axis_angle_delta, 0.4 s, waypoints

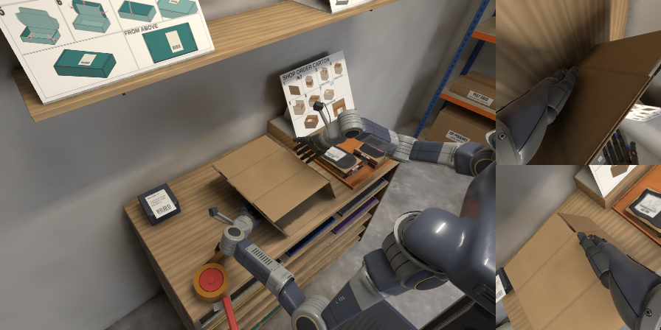R 557 60 234, 28 77 -58, 51 -63 -59, 31, tips 56 104 75, 27 143 97, 3 155 99, -19 142 101, -39 119 90. L 567 193 116, 22 -95 23, -42 11 90, 30, tips 55 -104 74, 27 -144 95, 4 -153 103, -17 -144 99, -40 -123 85. Base. Camera 74 647 932, 55 -45 -70, -63 -78 0

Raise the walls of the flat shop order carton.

right position: -2.2 -9.5 -0.7; rotation: 0.67 -0.71 0.24 22.1; gripper: 3.0; thumb: 0.0 0.0 0.0; index: 0.0 0.0 0.0; middle: 0.1 -0.2 0.3; ring: 0.0 0.3 -0.4; little: 0.0 0.4 -0.5
left position: -1.9 -3.7 0.2; rotation: 0.77 -0.52 0.36 30.7; gripper: 2.9; thumb: -0.1 0.0 0.0; index: -0.1 0.1 0.2; middle: 0.0 -0.1 -0.1; ring: -0.1 0.0 -0.1; little: 0.0 0.0 0.0
base: 0.0 0.0 0.0
